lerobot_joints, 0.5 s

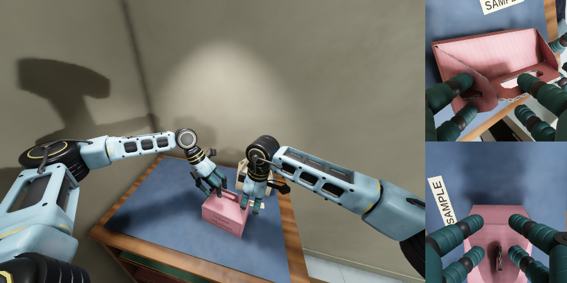R joints 92 5 -88 79 -89 92 74, 461 49 149, 0 -1 -100, -100 0 0, 23, tips 19 -20 131, 19 20 131, -19 20 131, -19 -20 131. L joints 98 65 -99 109 116 -68 119, 453 178 161, 0 -50 -87, -16 -86 49, 42, tips 19 28 131, 19 -30 131, -19 -28 131, -19 28 131. Torso joints 661. Base. Camera 135 40 583, 77 36 -53, 43 -90 0
{"right_j1.pos": 91.8, "right_j2.pos": 5.5, "right_j3.pos": -88.3, "right_j4.pos": 79.0, "right_j5.pos": -88.8, "right_j6.pos": 92.4, "right_j7.pos": 73.5, "right_grip.pos": 21, "right_thumb_x.pos": 18.7, "right_thumb_y.pos": -19.6, "right_thumb_z.pos": 131.0, "right_index_x.pos": 18.6, "right_index_y.pos": 19.9, "right_index_z.pos": 131.3, "right_middle_x.pos": -18.6, "right_middle_y.pos": 20.4, "right_middle_z.pos": 131.3, "right_ring_x.pos": -18.6, "right_ring_y.pos": -20.2, "right_ring_z.pos": 130.7, "left_j1.pos": 98.2, "left_j2.pos": 65.3, "left_j3.pos": -98.7, "left_j4.pos": 108.9, "left_j5.pos": 115.6, "left_j6.pos": -67.8, "left_j7.pos": 119.4, "left_grip.pos": 38, "left_thumb_x.pos": 18.6, "left_thumb_y.pos": 27.8, "left_thumb_z.pos": 130.6, "left_index_x.pos": 18.6, "left_index_y.pos": -30.5, "left_index_z.pos": 130.9, "left_middle_x.pos": -18.6, "left_middle_y.pos": -27.9, "left_middle_z.pos": 130.6, "left_ring_x.pos": -18.6, "left_ring_y.pos": 27.6, "left_ring_z.pos": 130.8, "t1.pos": 660.6, "forward.pos": 0.0, "left.pos": 0.0, "turn_left.pos": 0.0}

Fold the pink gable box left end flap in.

{"right_j1.pos": 94.3, "right_j2.pos": 10.0, "right_j3.pos": -86.1, "right_j4.pos": 83.7, "right_j5.pos": -86.5, "right_j6.pos": 95.3, "right_j7.pos": 74.9, "right_grip.pos": 45, "right_thumb_x.pos": 18.7, "right_thumb_y.pos": -37.6, "right_thumb_z.pos": 131.0, "right_index_x.pos": 18.6, "right_index_y.pos": 37.9, "right_index_z.pos": 131.3, "right_middle_x.pos": -18.6, "right_middle_y.pos": 37.4, "right_middle_z.pos": 131.3, "right_ring_x.pos": -18.6, "right_ring_y.pos": -37.8, "right_ring_z.pos": 130.7, "left_j1.pos": 100.4, "left_j2.pos": 67.1, "left_j3.pos": -96.5, "left_j4.pos": 107.2, "left_j5.pos": 118.4, "left_j6.pos": -73.2, "left_j7.pos": 116.8, "left_grip.pos": 60, "left_thumb_x.pos": 18.6, "left_thumb_y.pos": 46.8, "left_thumb_z.pos": 130.6, "left_index_x.pos": 18.6, "left_index_y.pos": -45.7, "left_index_z.pos": 131.2, "left_middle_x.pos": -18.6, "left_middle_y.pos": -47.0, "left_middle_z.pos": 130.6, "left_ring_x.pos": -18.6, "left_ring_y.pos": 46.6, "left_ring_z.pos": 130.8, "t1.pos": 660.6, "forward.pos": -0.1, "left.pos": 0.2, "turn_left.pos": 0.0}
